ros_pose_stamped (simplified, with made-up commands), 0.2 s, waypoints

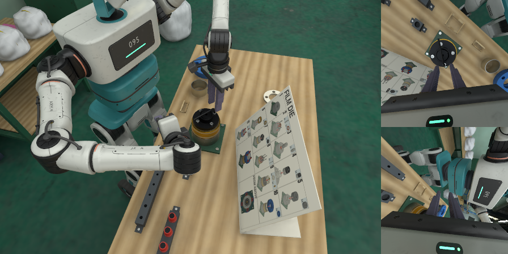R 369 -150 233, -75 43 -50, -44 25 87, 26. L 443 66 178, 0 0 -100, -90 43 0, 34. Base. Camera 734 -472 824, -37 49 -79, 82 58 -3
right_pose: {position: {x: 0.3687, y: -0.1503, z: 0.2325}, orientation: {x: 0.434, y: -0.750, z: -0.433, w: 0.248}}
right_gripper: {position: 0.0257}
left_pose: {position: {x: 0.4427, y: 0.0657, z: 0.1776}, orientation: {x: -0.534, y: 0.845, z: 0.000, w: 0.003}}
left_gripper: {position: 0.0342}
base: {forward: 0.0000, left: 0.0000, turn_left: 0.000}

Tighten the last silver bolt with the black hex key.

right_pose: {position: {x: 0.3688, y: -0.1507, z: 0.2324}, orientation: {x: 0.436, y: -0.751, z: -0.430, w: 0.247}}
left_pose: {position: {x: 0.4419, y: 0.0633, z: 0.1573}, orientation: {x: -0.553, y: 0.832, z: 0.019, w: 0.033}}
left_gripper: {position: 0.0182}
base: {forward: 0.0000, left: 0.0001, turn_left: 0.000}
